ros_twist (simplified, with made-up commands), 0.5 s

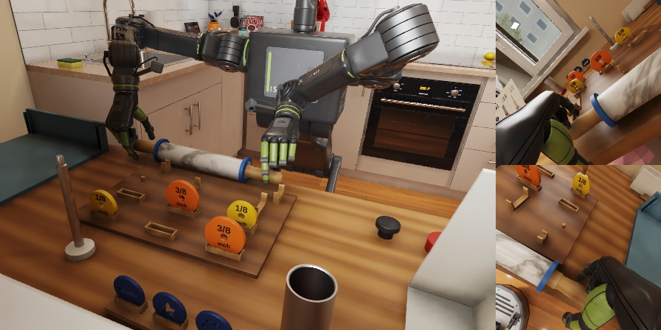R 406 -298 31, -37 18 -91, 93 0 -37, 39, tips 15 9 124, 15 84 126, 6 44 75, -10 40 66, -22 39 59. L 413 51 28, 40 13 -91, -92 -2 -40, 63, tips 16 15 121, 15 -84 125, 6 -43 74, -10 -40 66, -22 -39 59. Camera 1047 240 378, -84 -32 -44, -38 93 4

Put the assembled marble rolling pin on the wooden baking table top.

right_twist: {linear: {x: 0.029, y: -0.012, z: 0.080}, angular: {x: 0.00, y: 0.00, z: 0.00}}
right_gripper: {position: 0.040}
right_thumb: {thumb_x: 0.000, thumb_y: 0.000, thumb_z: 0.000}
right_index: {index_x: 0.000, index_y: 0.000, index_z: 0.000}
right_middle: {middle_x: 0.000, middle_y: 0.000, middle_z: 0.000}
right_ring: {ring_x: 0.000, ring_y: 0.000, ring_z: 0.000}
right_little: {little_x: 0.000, little_y: 0.000, little_z: 0.000}
left_twist: {linear: {x: -0.030, y: -0.009, z: 0.079}, angular: {x: 0.00, y: 0.00, z: 0.00}}
left_gripper: {position: 0.040}
left_thumb: {thumb_x: 0.000, thumb_y: -0.032, thumb_z: 0.005}
left_index: {index_x: 0.000, index_y: 0.000, index_z: 0.000}
left_middle: {middle_x: 0.000, middle_y: 0.000, middle_z: 0.000}
left_ring: {ring_x: 0.000, ring_y: 0.000, ring_z: 0.000}
left_little: {little_x: 0.000, little_y: 0.000, little_z: 0.000}
